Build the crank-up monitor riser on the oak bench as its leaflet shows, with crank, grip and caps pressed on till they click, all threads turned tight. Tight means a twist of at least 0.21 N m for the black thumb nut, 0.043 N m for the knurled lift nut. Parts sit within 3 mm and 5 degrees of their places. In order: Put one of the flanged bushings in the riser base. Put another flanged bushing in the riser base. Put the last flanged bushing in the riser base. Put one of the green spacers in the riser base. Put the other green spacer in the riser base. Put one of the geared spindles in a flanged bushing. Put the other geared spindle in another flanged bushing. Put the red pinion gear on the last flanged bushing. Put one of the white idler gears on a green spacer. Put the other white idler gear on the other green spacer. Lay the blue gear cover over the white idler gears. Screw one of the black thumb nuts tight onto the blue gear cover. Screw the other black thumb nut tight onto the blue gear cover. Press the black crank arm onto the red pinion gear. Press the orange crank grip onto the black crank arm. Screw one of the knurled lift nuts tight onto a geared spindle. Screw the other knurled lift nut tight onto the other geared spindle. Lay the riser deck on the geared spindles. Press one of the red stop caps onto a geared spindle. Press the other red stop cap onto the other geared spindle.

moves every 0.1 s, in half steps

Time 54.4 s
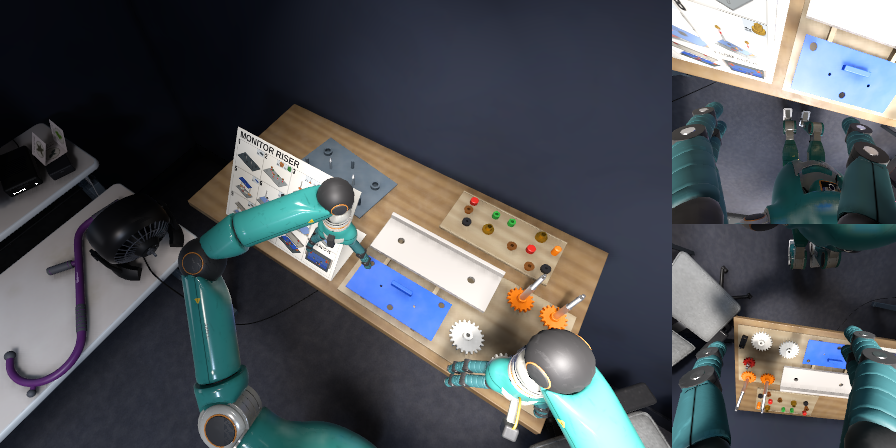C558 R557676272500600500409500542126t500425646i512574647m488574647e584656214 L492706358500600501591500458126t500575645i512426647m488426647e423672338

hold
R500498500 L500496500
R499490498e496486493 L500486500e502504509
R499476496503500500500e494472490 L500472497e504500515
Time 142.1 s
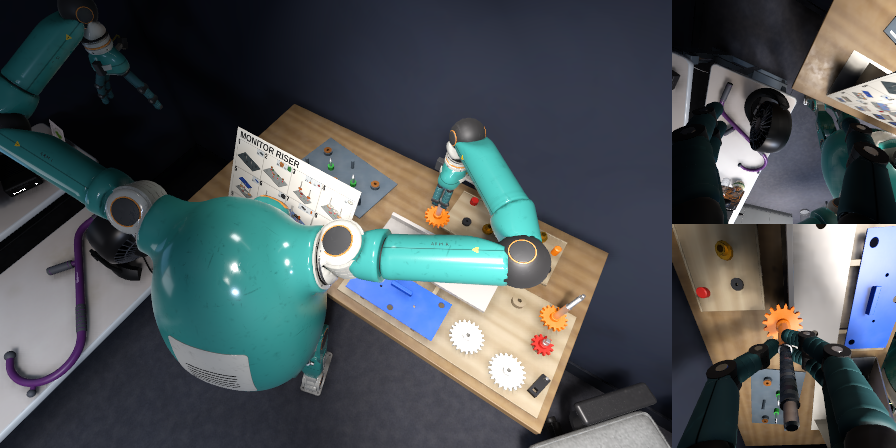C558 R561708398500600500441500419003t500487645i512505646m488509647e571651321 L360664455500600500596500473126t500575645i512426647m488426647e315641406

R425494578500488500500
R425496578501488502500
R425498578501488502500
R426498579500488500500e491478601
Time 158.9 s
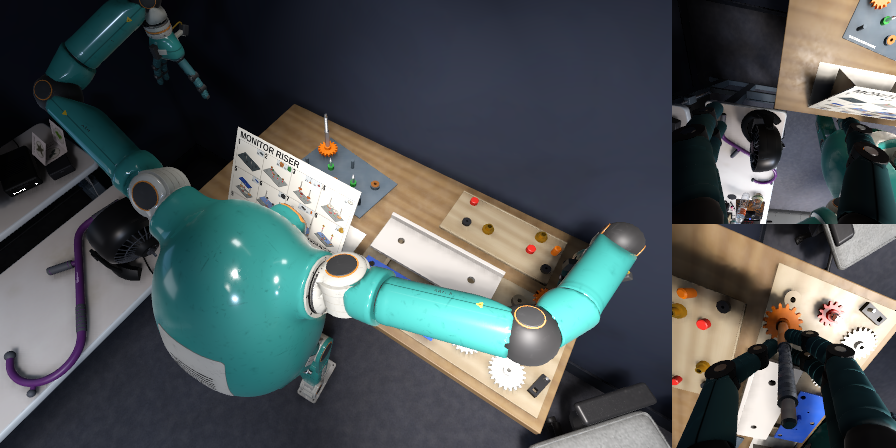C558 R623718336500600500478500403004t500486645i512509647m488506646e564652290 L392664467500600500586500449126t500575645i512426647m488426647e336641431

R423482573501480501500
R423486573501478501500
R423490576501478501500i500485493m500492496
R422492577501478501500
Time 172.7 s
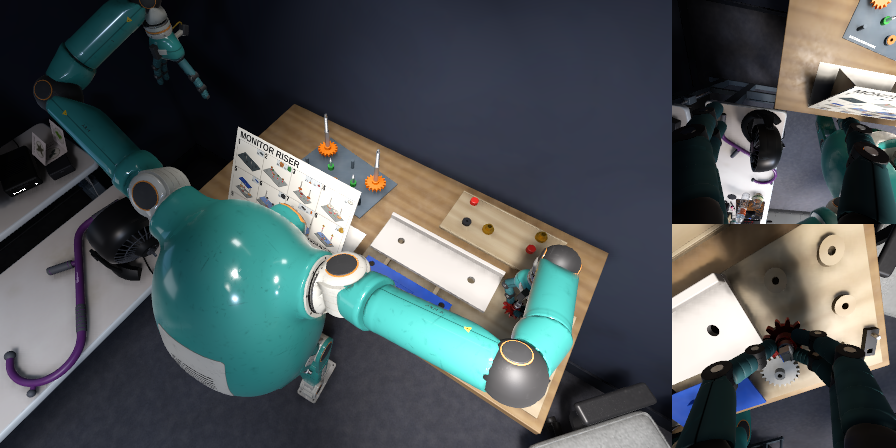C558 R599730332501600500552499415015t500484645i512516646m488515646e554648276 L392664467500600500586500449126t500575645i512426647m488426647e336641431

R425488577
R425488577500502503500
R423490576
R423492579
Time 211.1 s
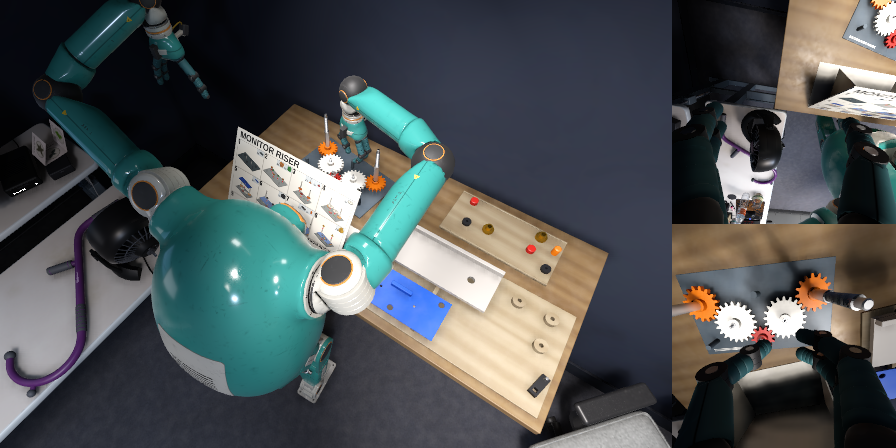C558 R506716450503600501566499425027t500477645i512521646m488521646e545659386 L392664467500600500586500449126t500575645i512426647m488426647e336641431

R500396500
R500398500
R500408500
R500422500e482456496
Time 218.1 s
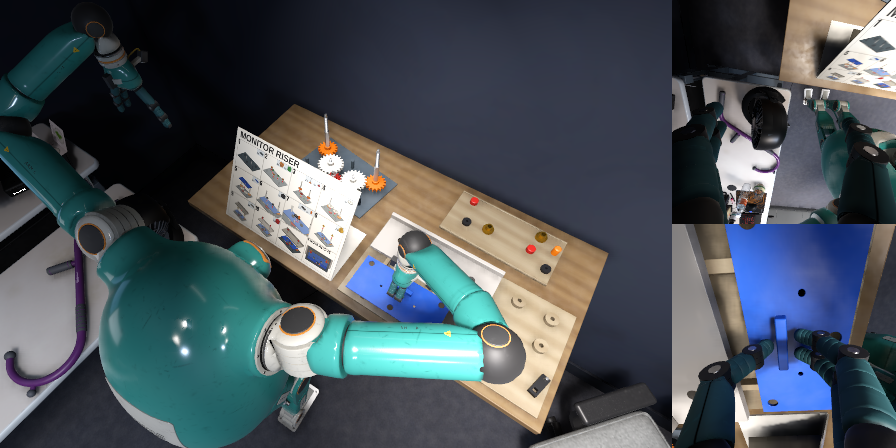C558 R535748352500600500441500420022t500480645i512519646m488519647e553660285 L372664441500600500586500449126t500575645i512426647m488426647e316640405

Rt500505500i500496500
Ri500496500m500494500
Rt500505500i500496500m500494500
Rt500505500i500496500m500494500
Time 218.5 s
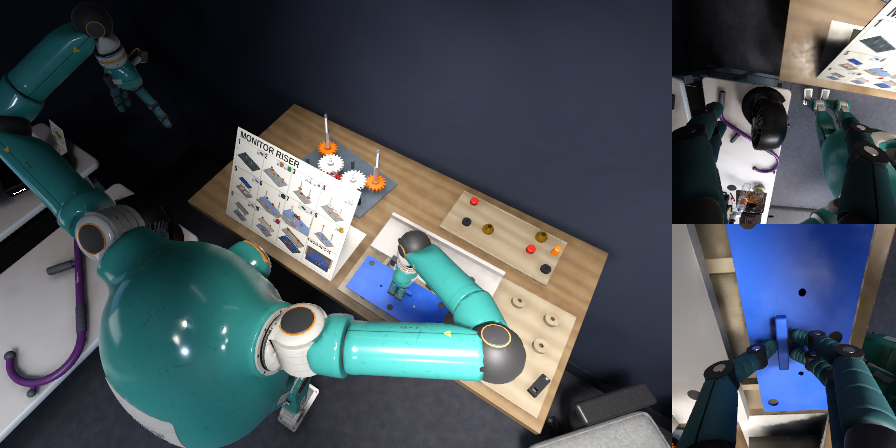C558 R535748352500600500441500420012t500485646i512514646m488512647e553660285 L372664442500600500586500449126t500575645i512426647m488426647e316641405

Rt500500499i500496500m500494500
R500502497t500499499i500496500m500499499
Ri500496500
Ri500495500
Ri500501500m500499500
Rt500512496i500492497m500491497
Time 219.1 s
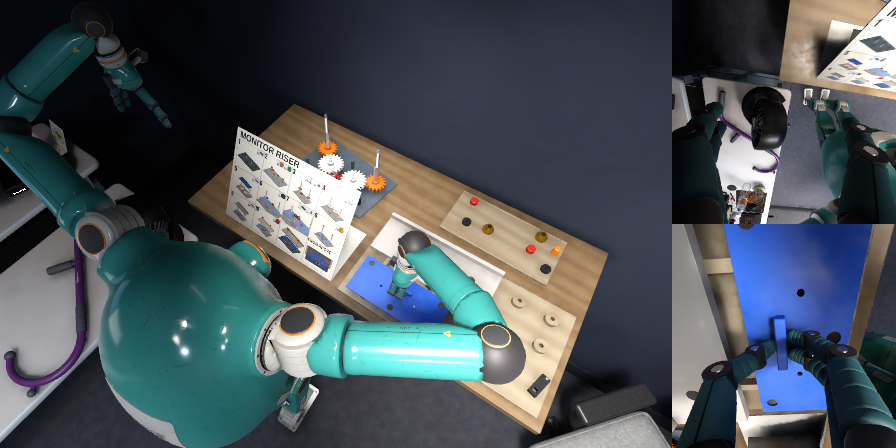C558 R535748351500600499441500420010t500483645i512510647m488511646e553660285 L372664441500600500586500449126t500575645i512426647m488426647e316641405

Rt500523489i500484492m500482492
Rt500529483i500477488m500477488
Rt500528484
Rm500477488
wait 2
R500476500
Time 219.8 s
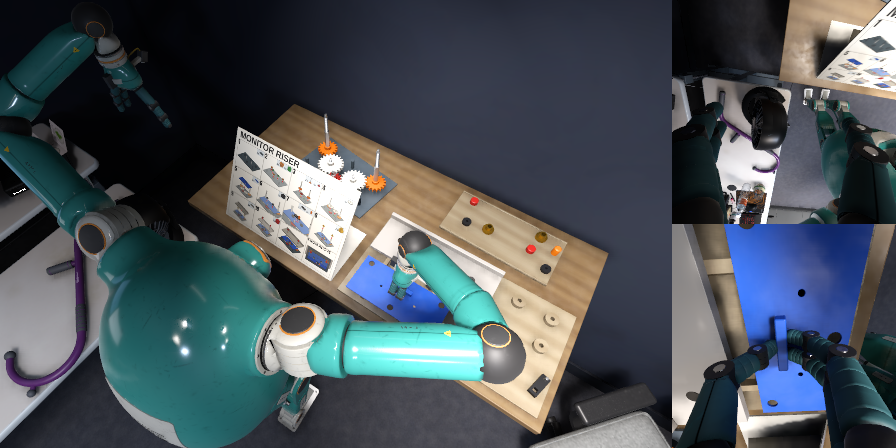C558 R535748351500600499441499420006t500486644i512509646m488509646e553660285 L372664442500600500586500449126t500575645i512426647m488426647e316641405

R500454500
R500442500
R499444499
R500464500
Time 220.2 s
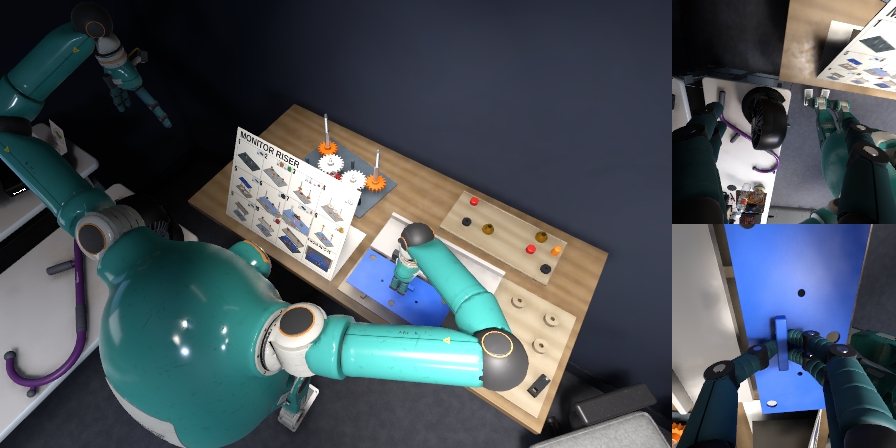C558 R535739351500600500441500420006t500486644i512509646m488509646e552656282 L372664441500600500586500449126t500575645i512426647m488426647e316641405

hold
R500498500500500500500
hold
R500498500 B501500500
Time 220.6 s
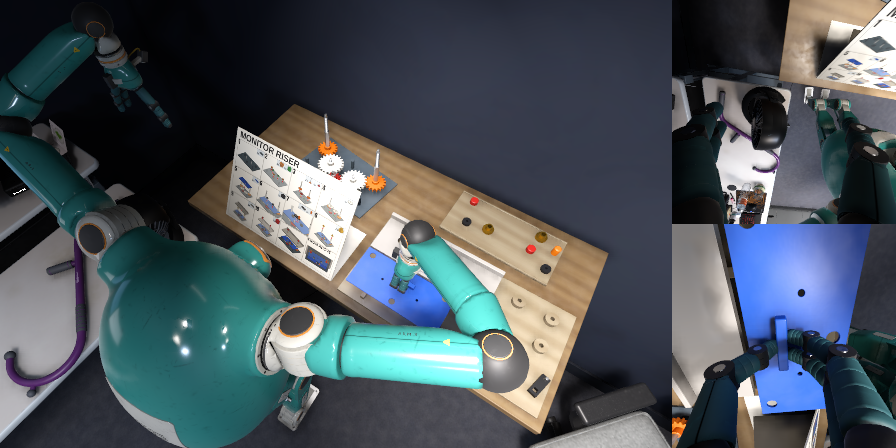C558 R535736351500600500441500420006t500486644i512509646m488509646e552656281 L372664442500600500586500449126t500575645i512426647m488426647e316641405

B509497500
B522492500
B537487500
B547483500
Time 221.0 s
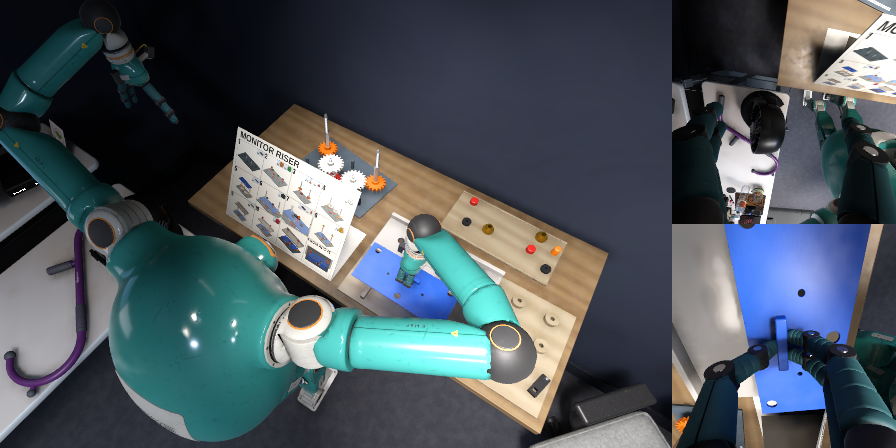C558 R541736357501600500441501420006t500486644i512509646m488509646e558656287 L378664446501600500586500449126t500575645i512426647m488426647e323641411

B551481500
B549482501
B541486501
B528490500
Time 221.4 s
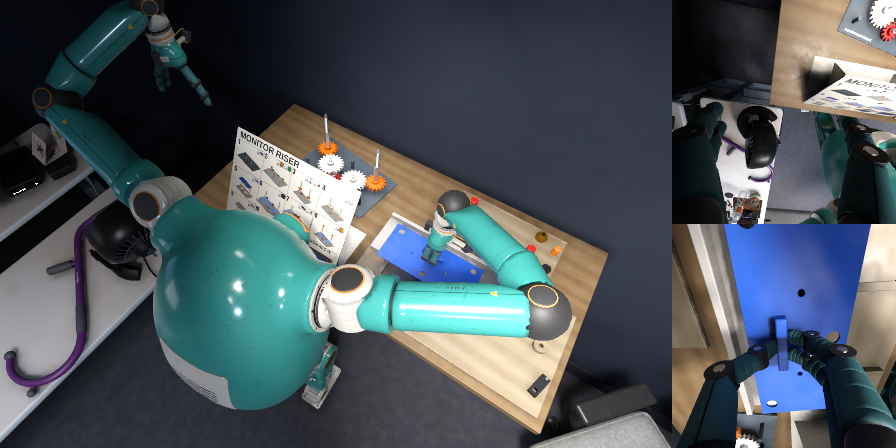C558 R559736372500600500441500419006t500486644i512509646m488509646e575656302 L396664462500600500586500449126t500575645i512426647m488426647e340640425

B512496500
hold
hold
hold
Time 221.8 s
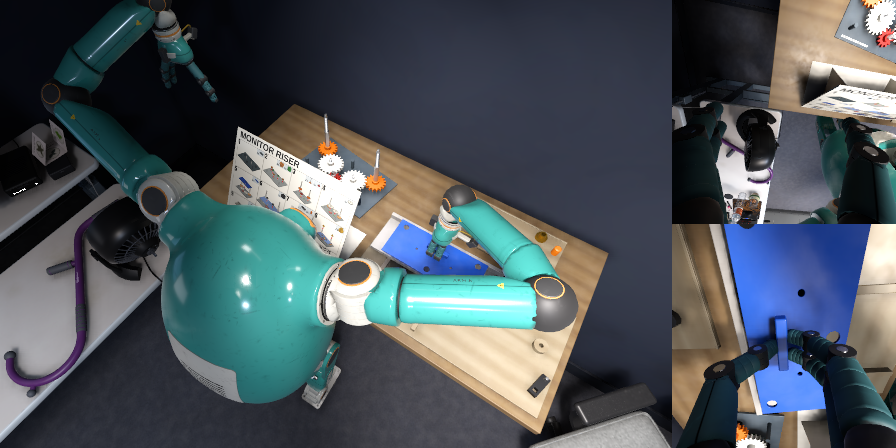C558 R561736374500600500441500419006t500486644i512509646m488509646e578656304 L398664463500600500586500449126t500575645i512426647m488426647e342640427

hold
hold
hold
hold
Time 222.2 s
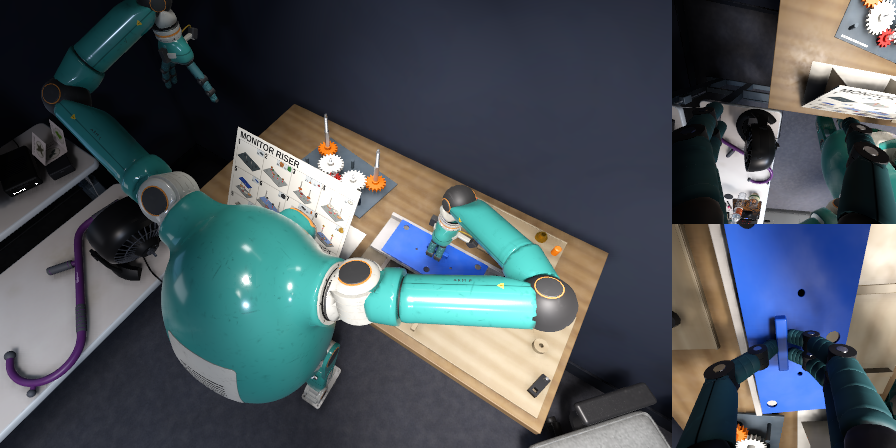C558 R561736374500600500441500419006t500486644i512509646m488509646e578656304 L398664463500600500586500449126t500575645i512426647m488426647e342641427

hold
hold
R506488506
R510472513t500526485i500477487m500476487
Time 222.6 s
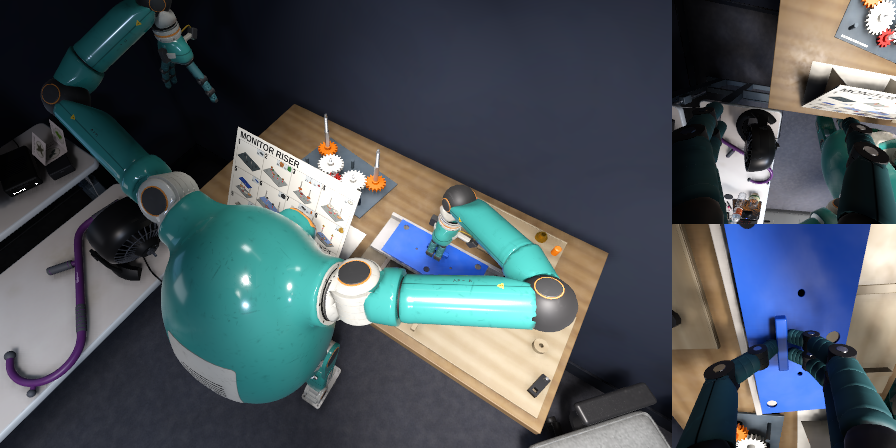C558 R562736374500600500441500419006t500486644i512509646m488509646e578656304 L398664463500600500586500449126t500575645i512426647m488426647e342641427

R516454524
R517440537
R509426554499502501500
R497420567
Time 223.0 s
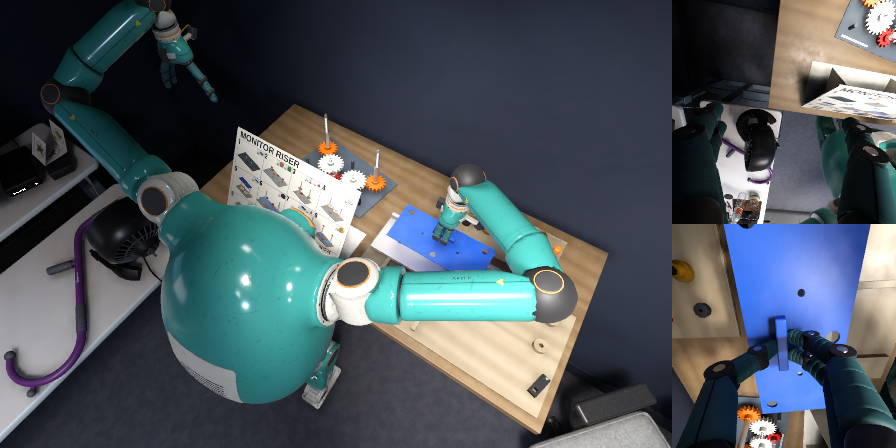C558 R564724381500600500440500420006t500486644i512509646m488509646e578654309 L398664463500600500586500449126t500575645i512426647m488426647e342640427

R480422578499504501500
R466430581499504501500
R450440583499504501500e491480595
R442448580499504501500
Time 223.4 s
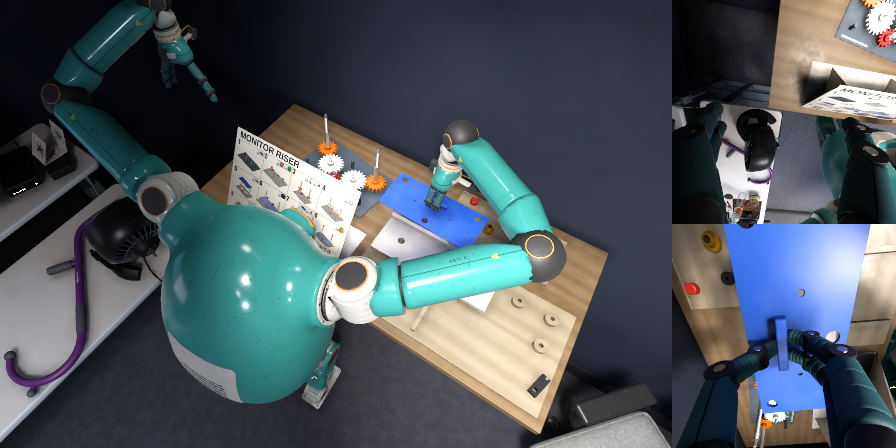C558 R558709399499600499438498422006t500486644i512509646m488509646e578652327 L398664463500600500586500449126t500575645i512426647m488426647e342641427

R436456580499504501500
R430462580497506503500
R426470576
R423474576499504501500
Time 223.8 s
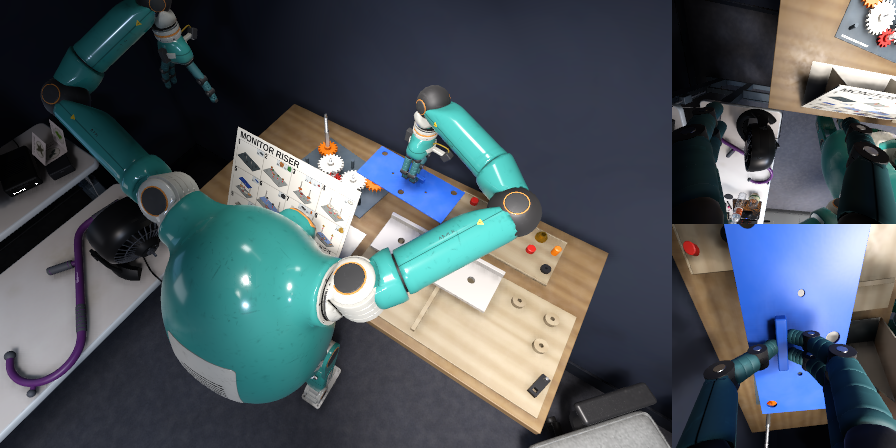C558 R543701416497600497435496424006t500486644i512509646m488509646e572649348 L398664463500600500586500449126t500575645i512426647m488426647e342641427

R419476577499506501500
R419480574497506503500
R416486572497504503500
R415490570499504501500
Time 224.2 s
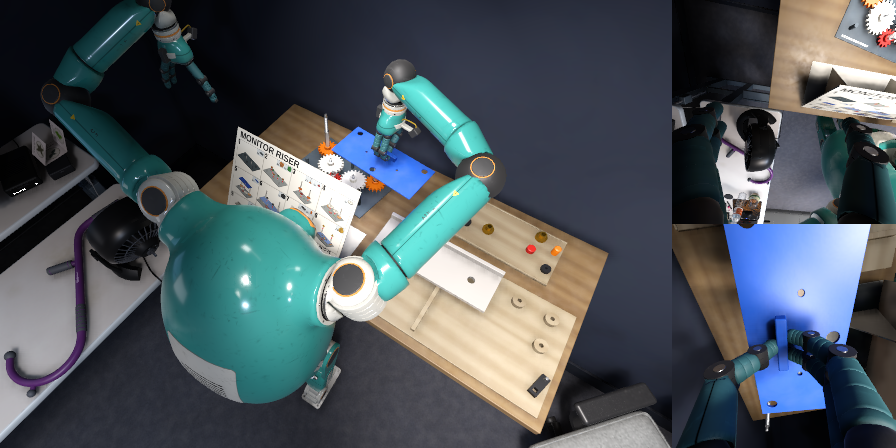C558 R525697432496600495433494426006t500486644i512509646m488509646e561648368 L398664463500600500586500449126t500575645i512426647m488426647e342641427

R415494570500506503500
R413498569500506503500
R412506567499506501500
R417512565499504501500
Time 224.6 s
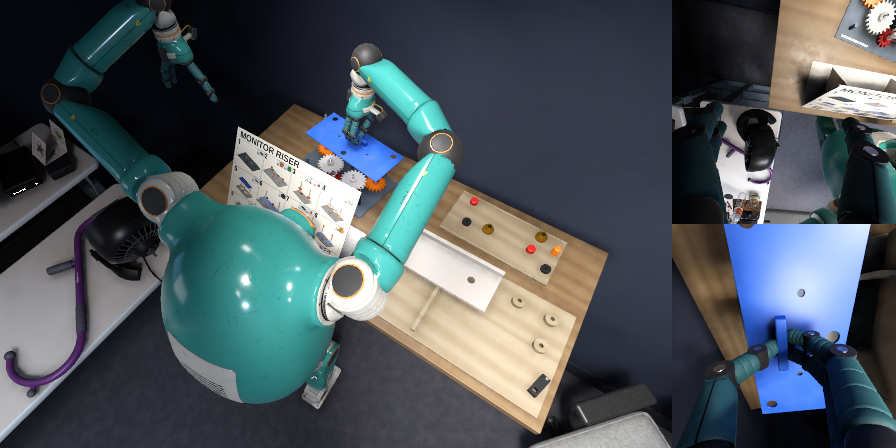C558 R506697447495600494430492429006t500486644i512509646m488509646e543648384 L398664463500600500586500449126t500575645i512426647m488426647e342641427

R433518552
R451522536500502503500
R473520519
R490514507500502500500
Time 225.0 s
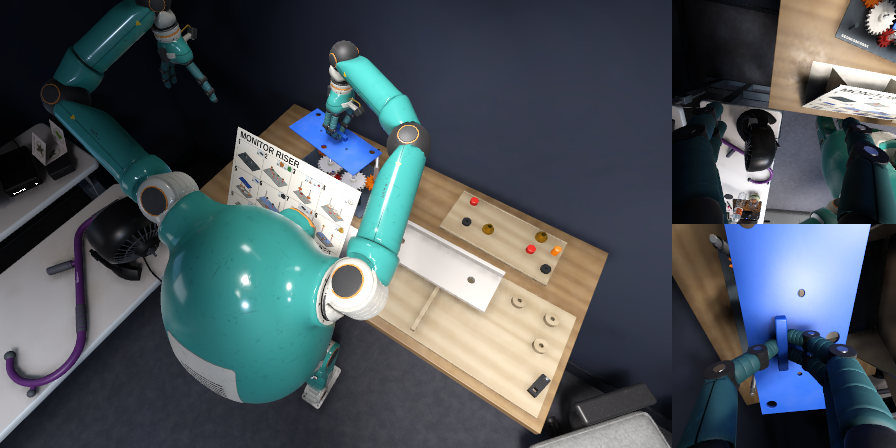C558 R495701455493600493429491431006t500486644i512509646m488509646e531651392 L398664464500600500586500449126t500575645i512426647m488426647e342641427

R499506501
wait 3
Rt500526486
hold
hold
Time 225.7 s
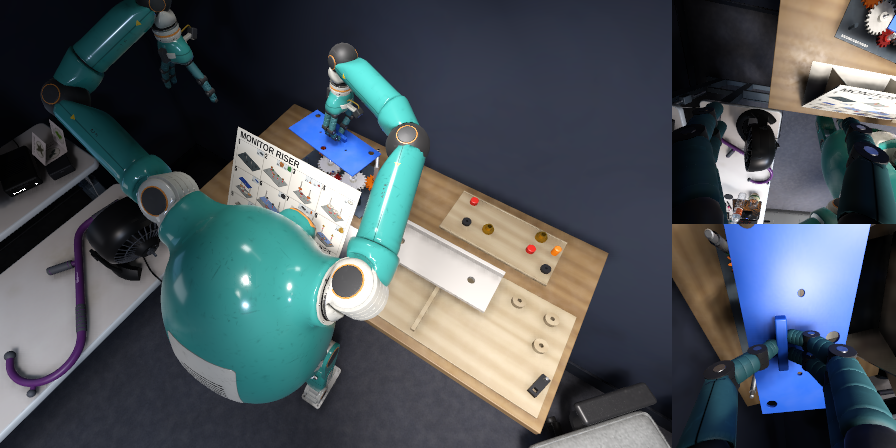C558 R495702456494600494428491431006t500486644i512509646m488509646e531652392 L398664463500600500586500449126t500575645i512426647m488426647e342641427

R511500514501498499500
R523502528504498496500
R527502532
R524504529
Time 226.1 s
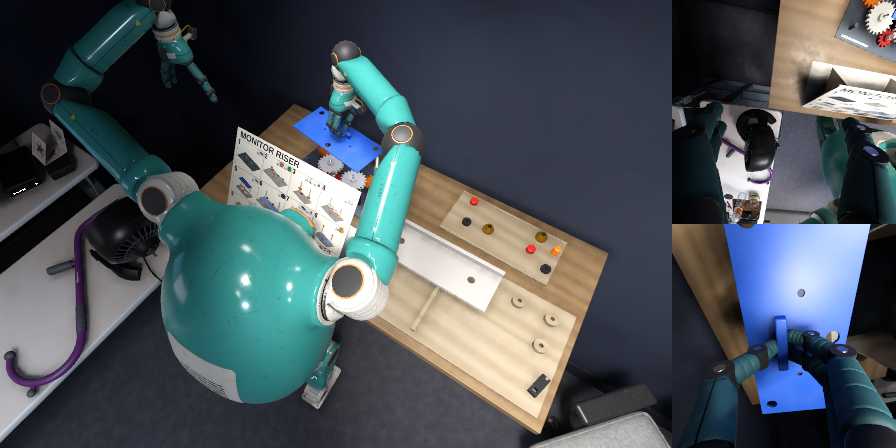C558 R499703460496600495429494430006t500486644i512509646m488509646e528653393 L398664463500600500586500449126t500575645i512426647m488426647e342641427

R516506518
R509510508
R503514503
R500518500
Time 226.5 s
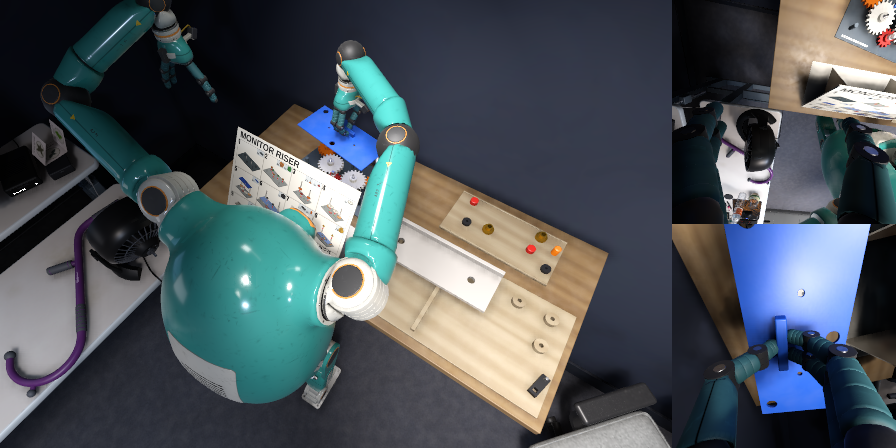C558 R501706463496600495429494430006t500486644i512509646m488509646e526655395 L398664463500600500586500449126t500575645i512426647m488426647e342641427

R499522499
R500526500
R500540500
R499552499
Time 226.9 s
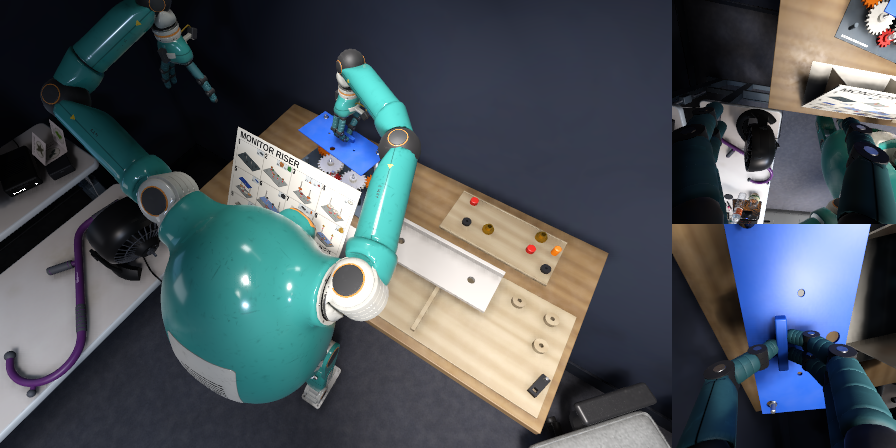C558 R501712463496600495429494430006t500486644i512509646m488509646e528658395 L398664463500600500586500449126t500575645i512426647m488426647e342641427

R499552499
R501542499
R500528500
R499516499
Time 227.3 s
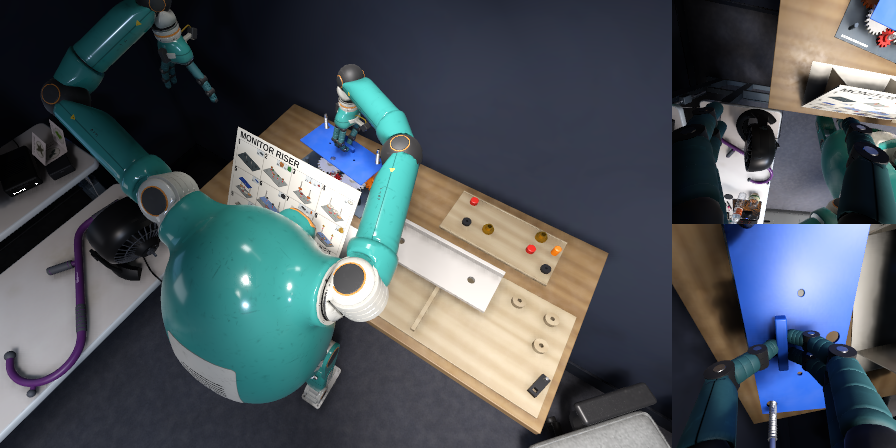C558 R501722463496600495429494430006t500486644i512509646m488509646e529663395 L398664463500600500586500449126t500575645i512426647m488426647e342641427

R499506499
Rt500525487i500476487m500475486
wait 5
R500498500
R500500500
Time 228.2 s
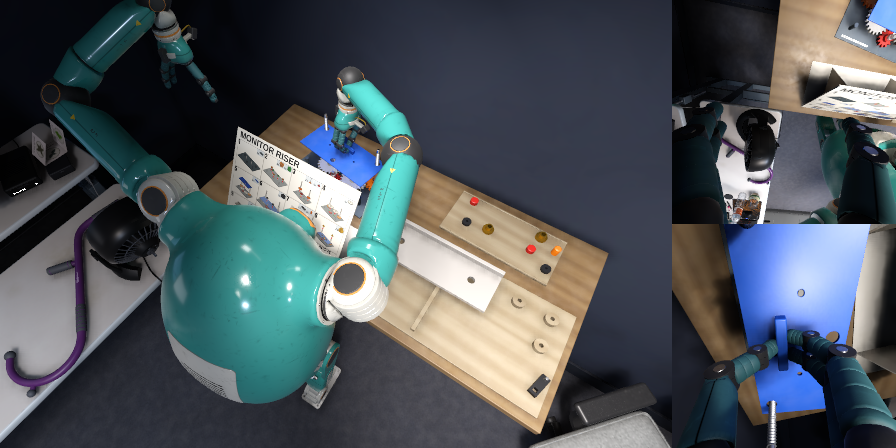C558 R501723463496600495429494430006t500486644i512509646m488509646e529664395 L398664463500600500586500449126t500575645i512426647m488426647e342641427

R499502499
R499504499
R500506500
R500508500
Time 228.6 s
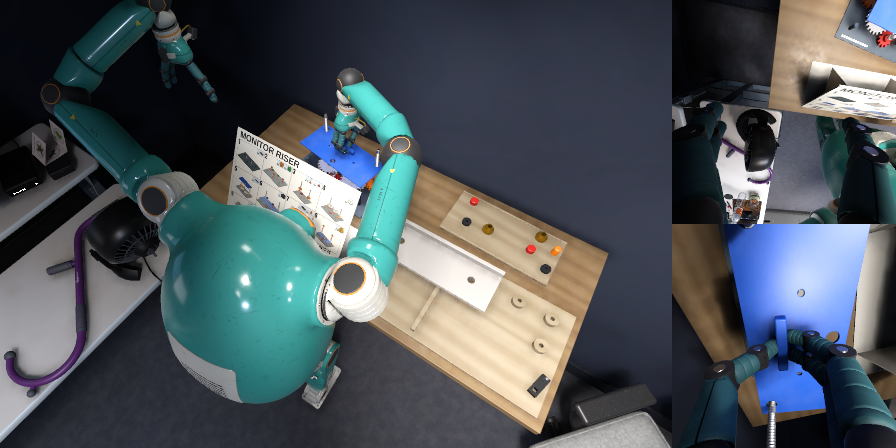C558 R501725463496600495429494430006t500486644i512509646m488509646e529664395 L398664463500600500586500449126t500575645i512426647m488426647e342641427

R500506500
hold
hold
hold
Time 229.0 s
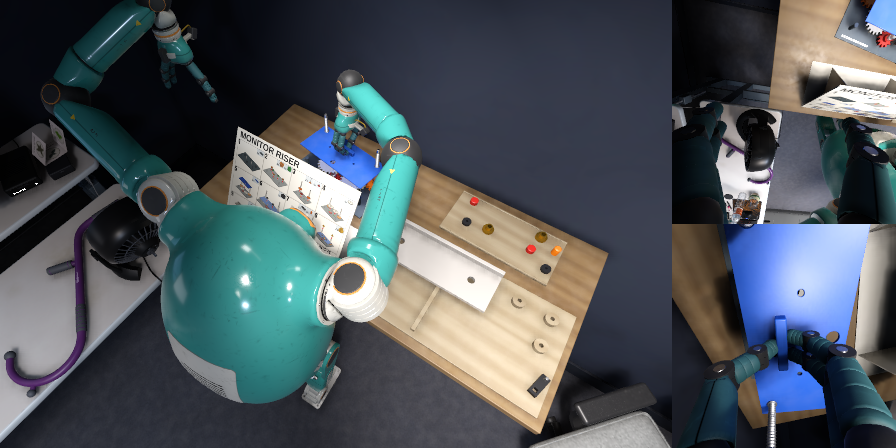C558 R501726463496600495429494430006t500486644i512509646m488509646e529665395 L398664463500600500586500449126t500575645i512426647m488426647e342641427

R500514500
R500532500
R499540499
R499536499
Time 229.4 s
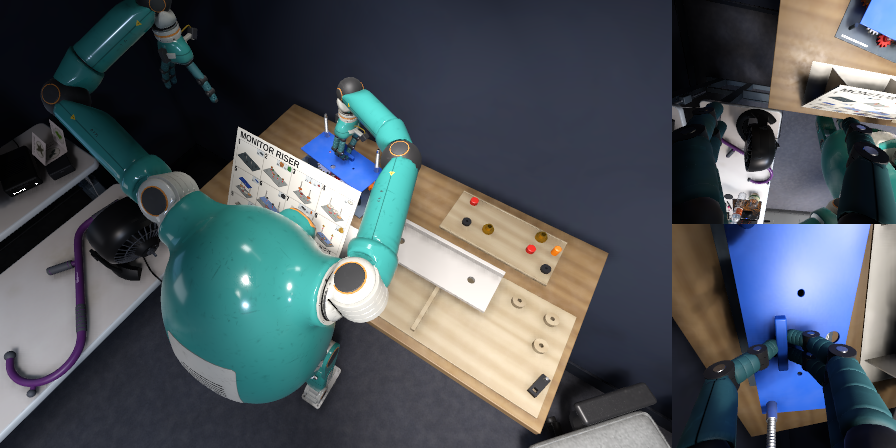C558 R501732463496600495429494430006t500486644i512509646m488509646e530668395 L398664464500600500586500449126t500575645i512426647m488426647e342641427

R500530500
R500520500
R500512500
R499506499
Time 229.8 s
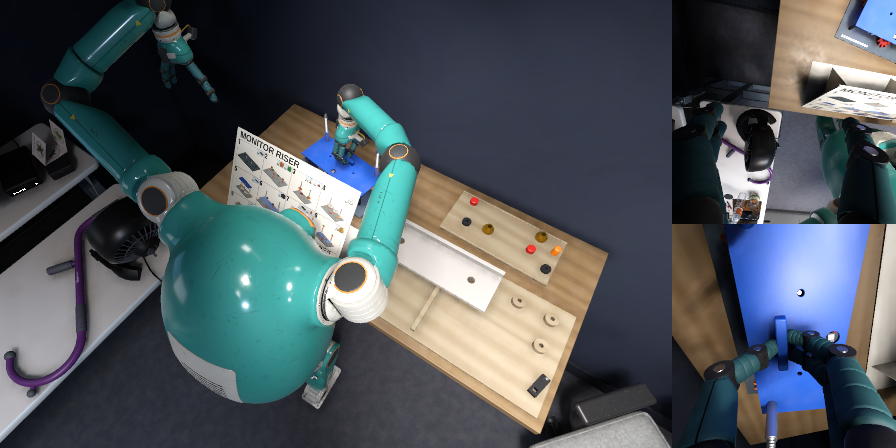C558 R501737463496600495429494430006t500486644i512509646m488509646e529671396 L398664463500600500586500449126t500575645i512426647m488426647e342641427

R500502500
hold
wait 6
R500500500
R500502500
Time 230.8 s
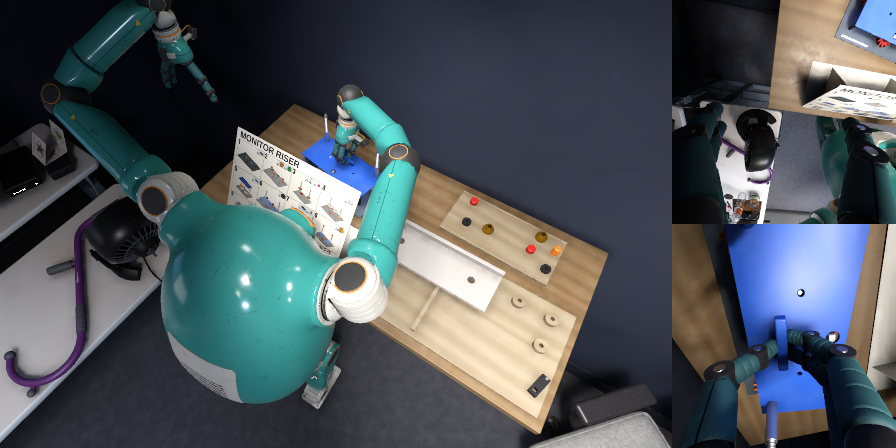C558 R501737463496600495429494430006t500486644i512509646m488509646e529671396 L398664463500600500586500449126t500575645i512426647m488426647e342641427

R499504499
R499504499
R500506500
hold
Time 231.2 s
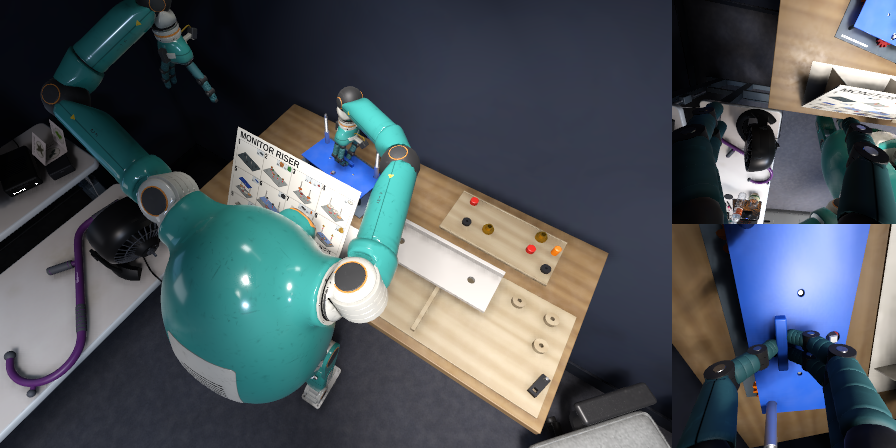C558 R501739463496600495429494430006t500486644i512509646m488509646e529672396 L398664463500600500586500449126t500575645i512426647m488426647e342641427

hold
hold
R500502500
R500506500
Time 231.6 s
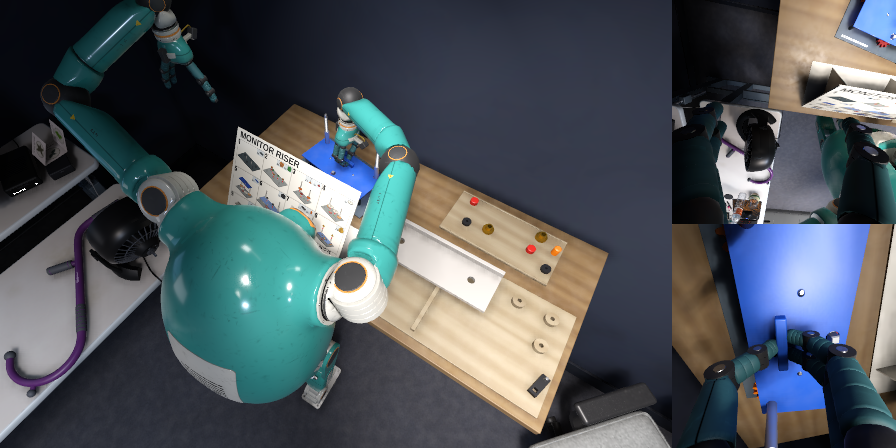C558 R501740463496600495429494430006t500486644i512509646m488509646e529672396 L398664463500600500586500449126t500575645i512426647m488426647e342641427

R500508497
R501506499
R500504500
R500502500
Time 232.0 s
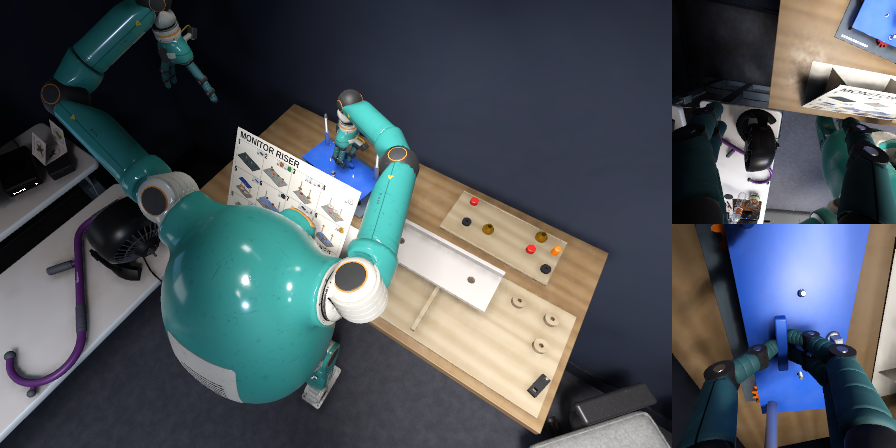C558 R501741463496600495429494430006t500486644i512509646m488509646e529673396 L398664463500600500586500449126t500575645i512426647m488426647e342641427

hold
hold
R500500500t500513495i500487494m500486494
Rt500501500i500499500m500499500
Rt500498500i500501500m500501500
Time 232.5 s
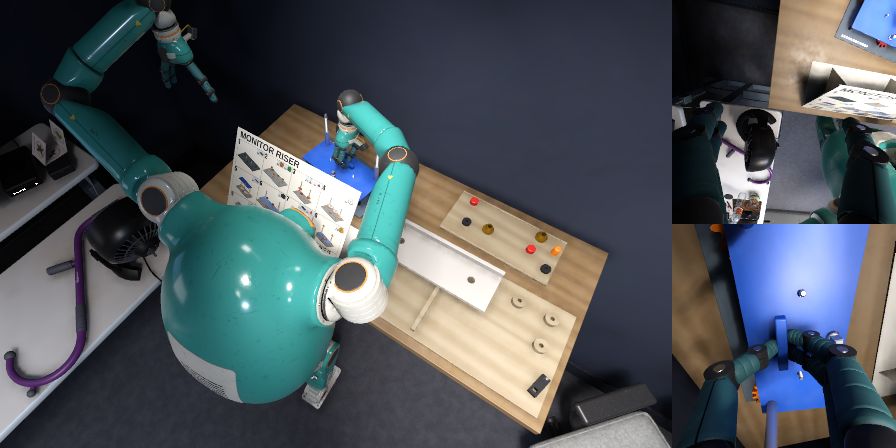C558 R501741463496600496429494430007t500486645i512510646m488510647e529674396 L398664463500600500586500449126t500575645i512426647m488426647e342641427

Rt500497500i500502500m500502500
Rt500497499i500503499m500503499
Rt500498500
Rt500498500
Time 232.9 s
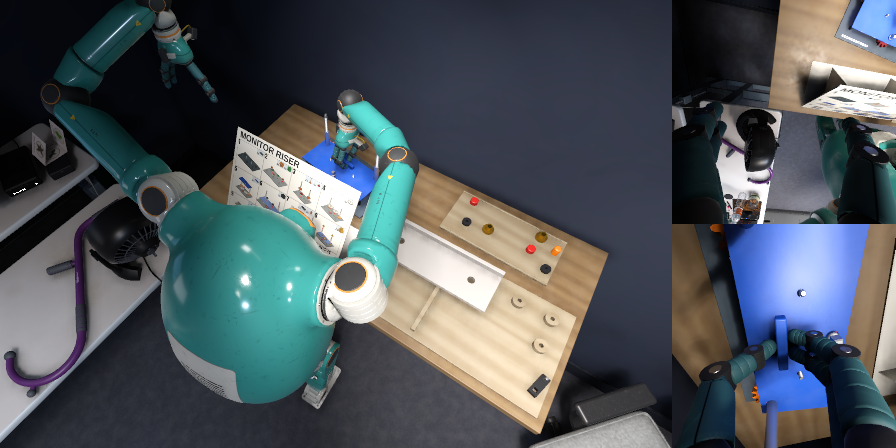C558 R501742463496600495429494430013t500483644i512513646m488512646e529674396 L398664463500600500586500449126t500575645i512426647m488426647e342641427

hold
hold
hold
R500478500t500490501i500509500m500509500
R501452499t500488502i500510501m500510501
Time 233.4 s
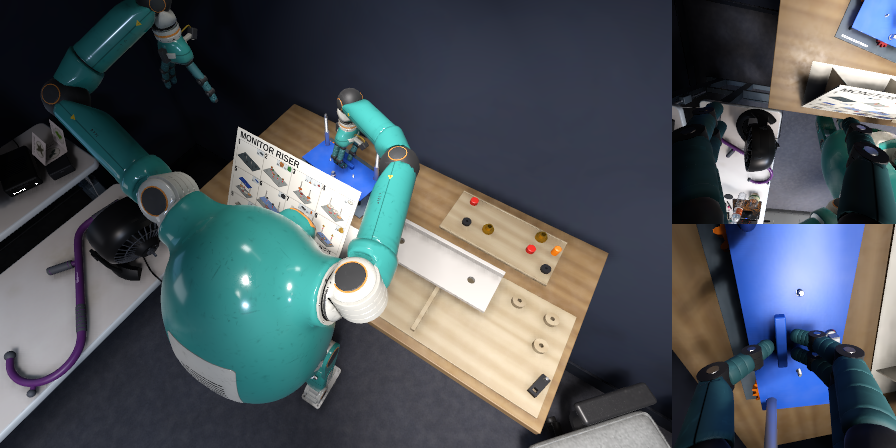C558 R501738463496600495429494430022t500478645i512517646m488517646e529673396 L398664463500600500586500449126t500575645i512426647m488426647e342641427

R507424496t500493501
R511408491t500500501
R524402484t500503500m500502500
R536406474
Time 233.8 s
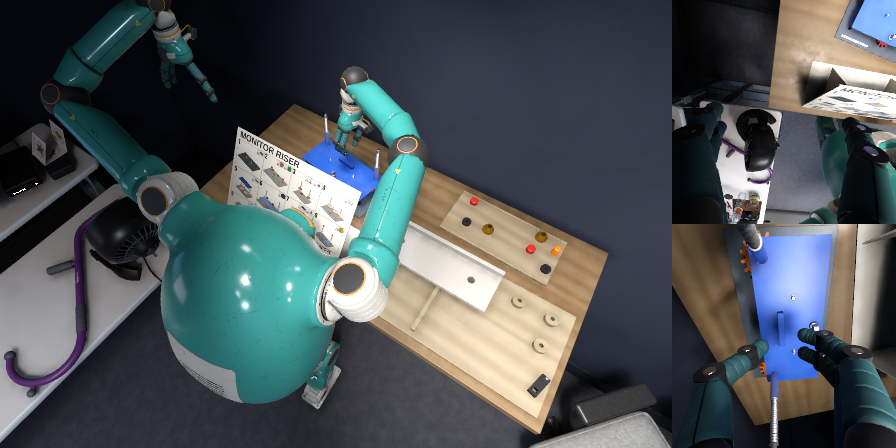C558 R504719460496600496429494430031t500475646i512523647m488523647e533663393 L398664463500600500586500449126t500575645i512426647m488426647e342641427

R553414463500500497500e549442464
R565426454
R576442448
R580458444
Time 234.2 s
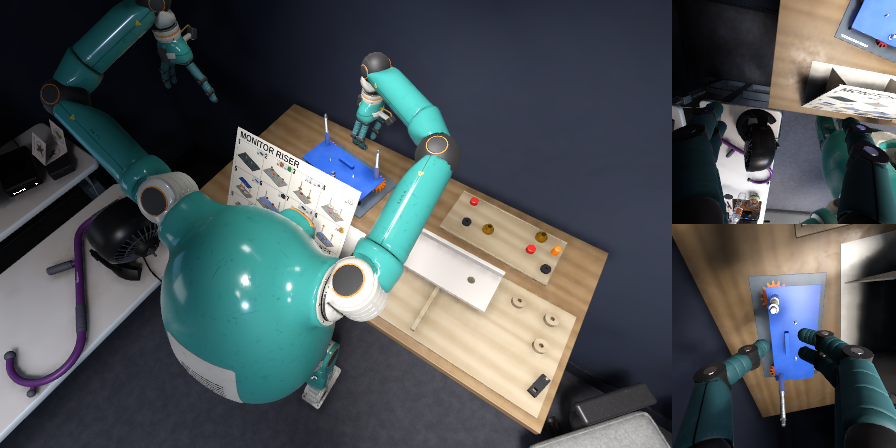C558 R517706451497600496428495430031t500475646i512523647m488524647e545652384 L398664463500600500586500449126t500575645i512426647m488426647e342640427

R584470442500500500500
R587480440500502500500
R587490437500502500500
R588496435
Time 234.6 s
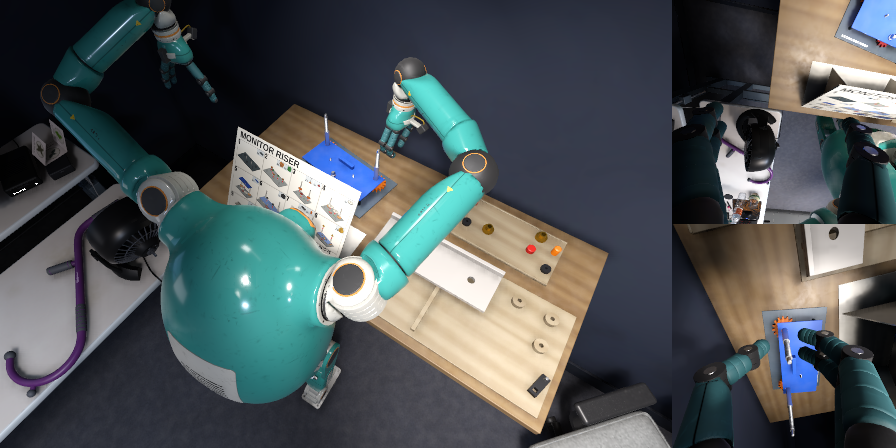C558 R537701437497600497428496431031t500475646i512523647m488524647e560650369 L398664463500600500586500449126t500575645i512426647m488426647e342640427

R590504437501500499500
R590508440
R588512438499502499500
R587516440499502499500
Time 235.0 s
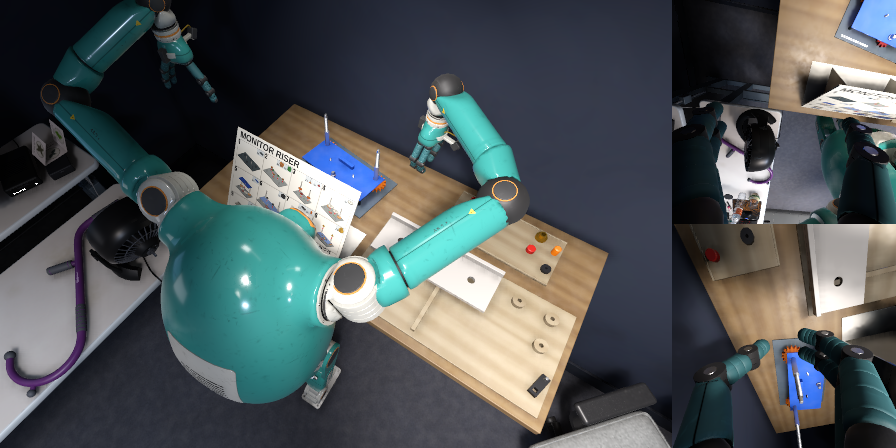C558 R557703423497600497427496432031t500475646i512523647m488524647e571651353 L398664463500600500586500449126t500575645i512426647m488426647e342640427

R587520440e529504428
R586522438501502499500
R586524438
R587530440
